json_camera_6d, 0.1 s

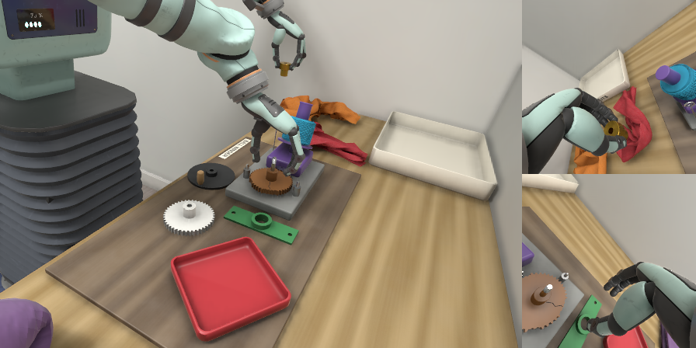R 20 -20 539, -11 85 51, 90 31 -31, 47, tips 12 9 105, 18 68 106, 3 69 105. L 60 -262 769, -12 85 52, -99 -12 -3, 21, tips 12 -21 105, 18 -53 105, 3 -55 105. Base. Camera 1141, 11 -85 -52
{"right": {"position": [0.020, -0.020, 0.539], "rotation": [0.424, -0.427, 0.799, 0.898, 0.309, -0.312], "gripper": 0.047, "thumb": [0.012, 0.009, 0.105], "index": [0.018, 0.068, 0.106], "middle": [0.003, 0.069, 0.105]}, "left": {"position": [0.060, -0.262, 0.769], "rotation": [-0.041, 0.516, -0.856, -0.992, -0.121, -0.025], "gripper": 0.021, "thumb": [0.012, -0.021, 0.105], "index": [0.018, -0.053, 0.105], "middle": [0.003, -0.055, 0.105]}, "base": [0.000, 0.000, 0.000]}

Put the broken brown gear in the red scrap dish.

{"right": {"position": [0.027, -0.040, 0.573], "rotation": [0.424, -0.427, 0.799, 0.898, 0.309, -0.312], "gripper": 0.047, "thumb": [0.012, 0.010, 0.105], "index": [0.018, 0.069, 0.106], "middle": [0.003, 0.069, 0.105]}, "left": {"position": [0.060, -0.262, 0.770], "rotation": [-0.041, 0.515, -0.856, -0.992, -0.121, -0.026], "gripper": 0.006, "thumb": [0.014, -0.036, 0.101], "index": [0.017, -0.045, 0.102], "middle": [0.003, -0.050, 0.104]}, "base": [0.000, 0.000, 0.000]}
